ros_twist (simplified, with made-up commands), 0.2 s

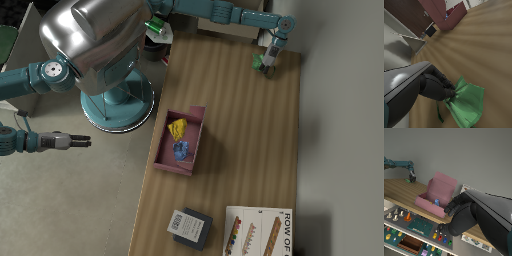R 359 -346 982, 17 50 -85, 82 40 40, 32, tips 15 23 125, 21 70 125, 4 70 126. L 645 420 815, 0 0 -100, -36 93 0, 0, tips 13 -39 125, 21 -49 125, 2 -49 124. Base. Camera 751 -344 1919, -14 28 -95, 76 64 8

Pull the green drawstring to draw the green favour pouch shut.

right_twist: {linear: {x: 0.000, y: 0.000, z: 0.000}, angular: {x: 0.00, y: 0.00, z: 0.00}}
right_gripper: {position: 0.032}
right_thumb: {thumb_x: 0.000, thumb_y: 0.000, thumb_z: 0.000}
right_index: {index_x: 0.000, index_y: 0.000, index_z: 0.000}
right_middle: {middle_x: 0.000, middle_y: 0.000, middle_z: 0.000}
left_twist: {linear: {x: 0.000, y: -0.001, z: 0.052}, angular: {x: 0.00, y: 0.00, z: 0.00}}
left_gripper: {position: 0.000}
left_thumb: {thumb_x: 0.000, thumb_y: 0.000, thumb_z: 0.000}
left_index: {index_x: 0.000, index_y: 0.000, index_z: 0.000}
left_middle: {middle_x: 0.000, middle_y: 0.000, middle_z: 0.000}
cmd_vel: {linear: {x: 0.000, y: 0.000}, angular: {z: 0.00}}
